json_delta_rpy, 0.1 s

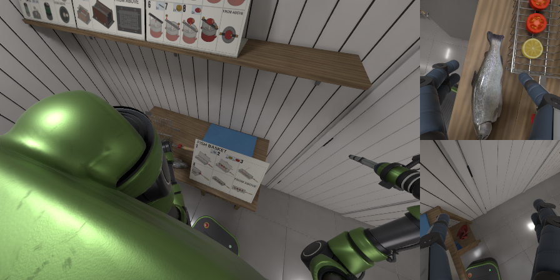R 626 -321 1332, 66 -11 -74, -17 -99 0, 126, tips 0 -75 146, 12 74 147, -12 74 147. L 261 579 1014, -22 43 -88, 92 39 -4, 93, tips 0 55 146, 12 -55 147, -12 -56 147. Base. Camera 90 42 1822, 46 35 -82, 60 -80 0

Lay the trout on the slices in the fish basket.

{"left": {"position": {"x": 1.3, "y": -8.3, "z": -8.9}, "rotation": {"roll": 0.9, "pitch": 1.6, "yaw": 0.2}, "grip": 0.72, "thumb": {"thumb_x": 0.0, "thumb_y": 5.9, "thumb_z": -0.7}, "index": {"index_x": 0.0, "index_y": -4.5, "index_z": -0.7}, "middle": {"middle_x": 0.0, "middle_y": -3.6, "middle_z": -0.7}}}
